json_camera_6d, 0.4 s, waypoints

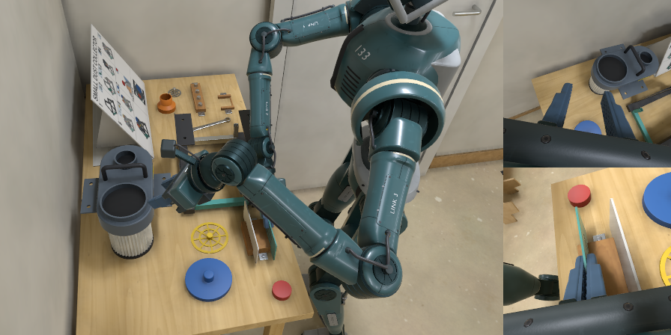R 47 154 1271, 11 99 6, -97 12 -19, 2. L -173 51 893, -70 28 66, 37 -65 67, 40. Base. Camera 1084, 6 -69 -72
{"right": {"position": [0.047, 0.154, 1.271], "rotation": [0.195, 0.033, -0.980, -0.975, 0.116, -0.190], "gripper": 0.002}, "left": {"position": [-0.173, 0.051, 0.893], "rotation": [-0.617, -0.707, -0.347, 0.368, -0.648, 0.666], "gripper": 0.040}, "base": [0.000, 0.000, 0.000]}

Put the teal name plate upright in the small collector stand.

{"right": {"position": [0.039, 0.120, 1.241], "rotation": [0.164, 0.037, -0.986, -0.983, 0.085, -0.160], "gripper": 0.000}, "left": {"position": [-0.173, 0.051, 0.893], "rotation": [-0.617, -0.707, -0.347, 0.368, -0.648, 0.667], "gripper": 0.040}, "base": [0.000, 0.000, 0.000]}
